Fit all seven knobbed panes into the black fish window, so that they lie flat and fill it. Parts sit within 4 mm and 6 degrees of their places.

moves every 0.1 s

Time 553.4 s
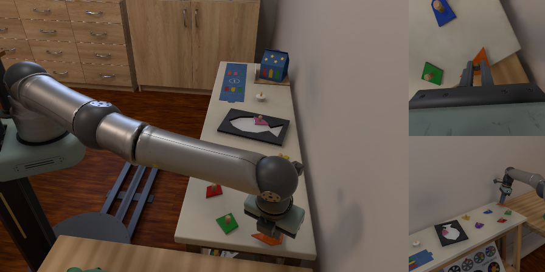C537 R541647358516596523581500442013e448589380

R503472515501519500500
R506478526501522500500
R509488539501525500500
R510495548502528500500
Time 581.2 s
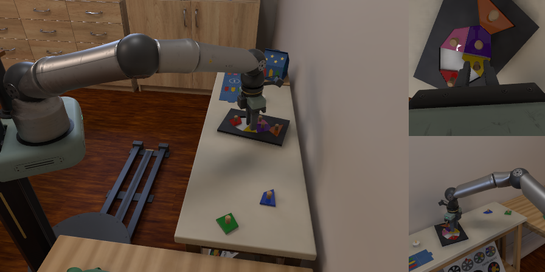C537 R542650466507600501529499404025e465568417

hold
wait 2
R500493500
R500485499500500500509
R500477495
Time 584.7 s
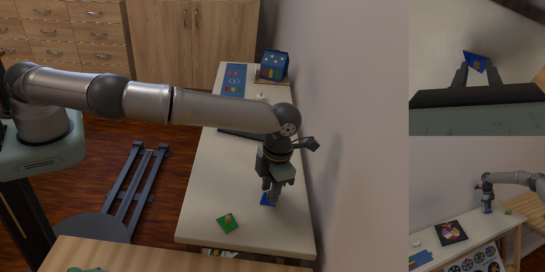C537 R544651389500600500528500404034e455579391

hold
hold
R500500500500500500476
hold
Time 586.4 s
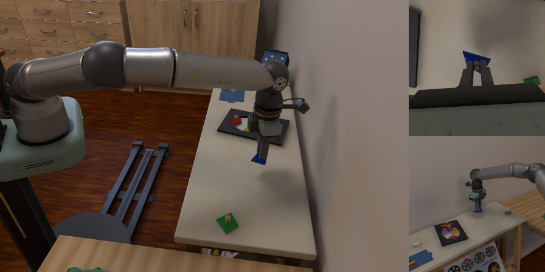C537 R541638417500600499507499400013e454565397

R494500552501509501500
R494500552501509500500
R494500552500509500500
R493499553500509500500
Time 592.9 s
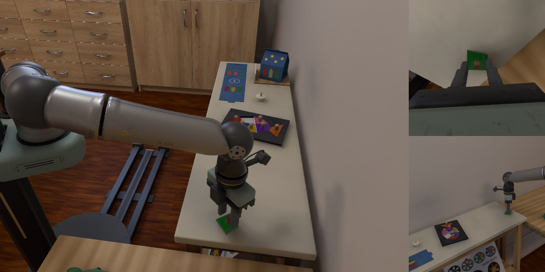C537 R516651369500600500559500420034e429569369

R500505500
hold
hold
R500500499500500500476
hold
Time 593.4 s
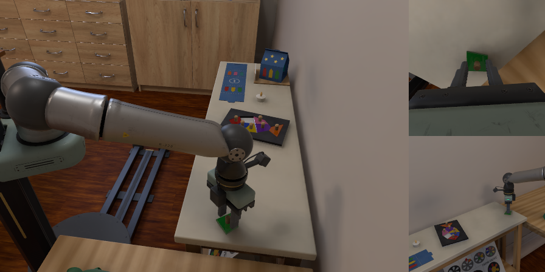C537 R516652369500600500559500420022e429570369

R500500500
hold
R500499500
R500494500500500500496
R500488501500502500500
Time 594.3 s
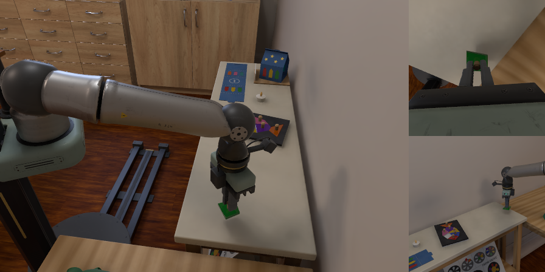C537 R517640373500600500544499410013e429563372

R509490540501522501500
R510497547501524500500
R511500549500525500500
R511500550500525500500
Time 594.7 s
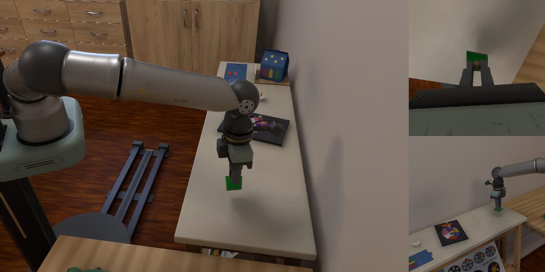C537 R521638393500600500509500400013e435557379

R512500551500525500500e520489526
R511500550500526500500
R511499550500526500500
R511500550501525500500
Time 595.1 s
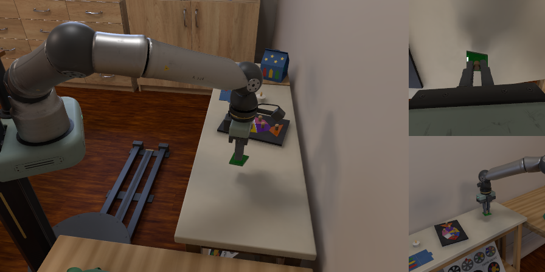C537 R527638415500600500470500404013e443553391

R511500550500525500500
R511499550500526500500
R512500550500525500500
R512500550500525500500
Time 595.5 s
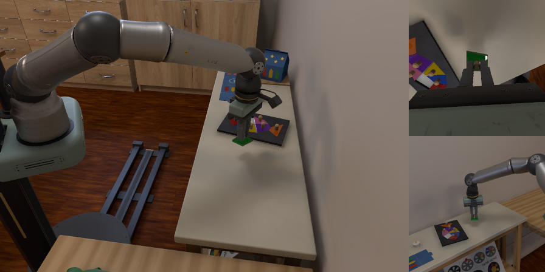C537 R532638437499600500437499423013e452552404

R511500550500526500500
R511500550500526499500e517507529
R511500550500525499500e517511528
R511500550500525500500e517516527
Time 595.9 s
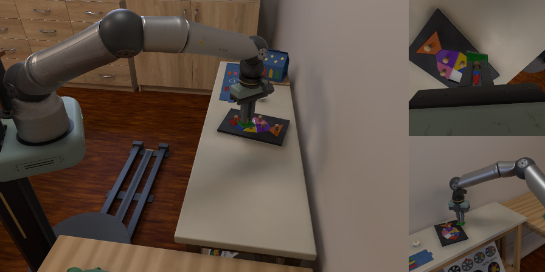C537 R537638459500600500412500453013e460555418

R510501547500524500500e516515529
R510503541500521500500e513512531
R507504531500516499500e510512522
R504507519500511499500e508513510
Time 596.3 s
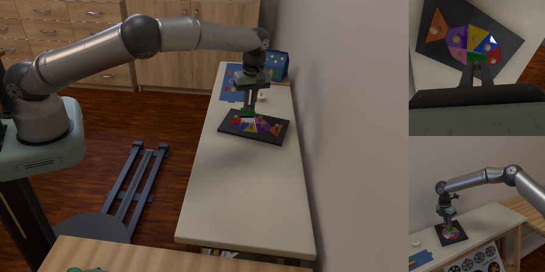C537 R540639477499600500402499483013e466562430

R502507508501506500500
R501506503
R500504501
R500503500
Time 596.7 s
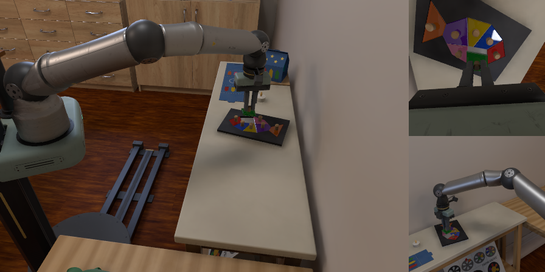C537 R541641480499600501401499488013e467564431

hold
hold
hold
R499506500
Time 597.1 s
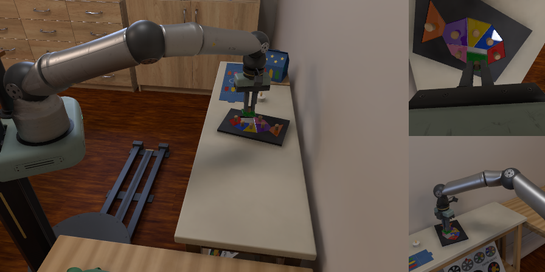C537 R541642480499600501401500488013e467565431

R499511500
R499513500
R500512500
R500510499
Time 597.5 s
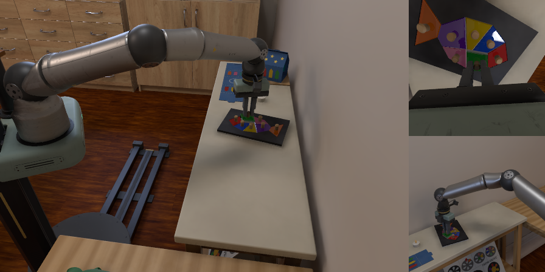C537 R541648480499600501401499488013e468567431

R500507500500500499500
R500505500
R500504500
hold
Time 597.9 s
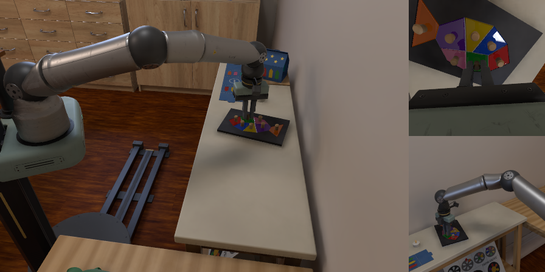C537 R541650480500600500401500488013e468568430

R500501501500500500512
hold
hold
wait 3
R500494500
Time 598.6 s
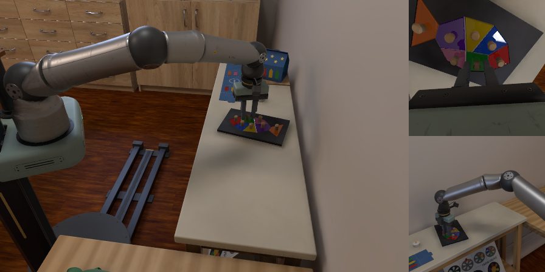C537 R541650480500600500401500488025e468568430

R499485500
R497472499
R494463498500500500535
R484459496
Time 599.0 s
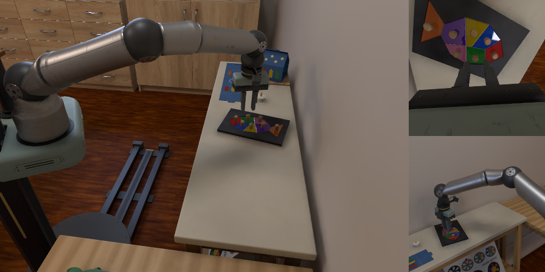C537 R539639479500600501401501488037e466562429

R474459495
R465464493
R459471491
R455476490
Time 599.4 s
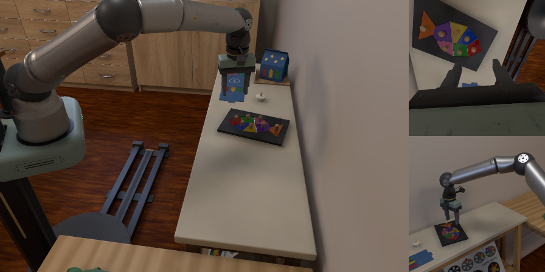C537 R525623476501600500401501488060e455546421

R454478490
R456480491
R461483492
R472488494
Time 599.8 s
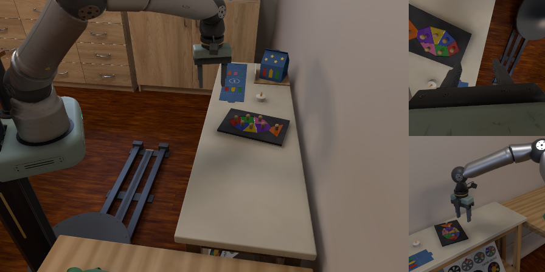C537 R506614472501600500401501488060e440532414

R483493496499500501500
R492497499
hold
hold
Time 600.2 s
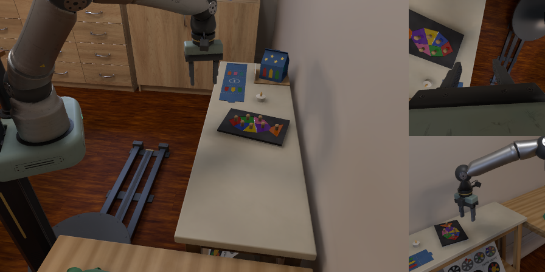C537 R502612472500600499401500488060e437529413

hold
hold
hold
hold
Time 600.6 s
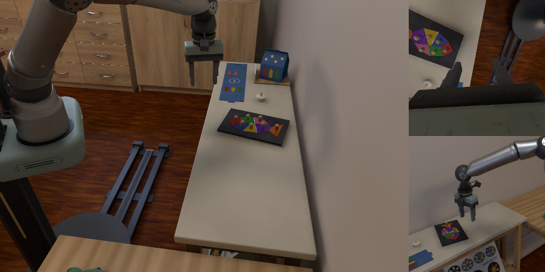C537 R502612472500600500401500488060e437530413

hold
hold
hold
hold
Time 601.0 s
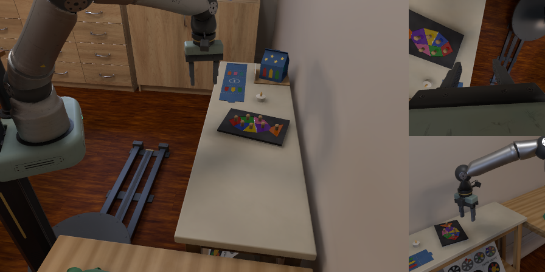C537 R502612472500600500401500488060e437530413

done
